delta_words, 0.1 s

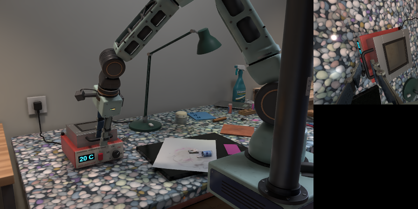R -188 313 873, -22 91 36, -48 -42 77, 29. Base. Camera 1176, 0 22 97, 100 0 0

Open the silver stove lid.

R right 0 close 21 B500500500
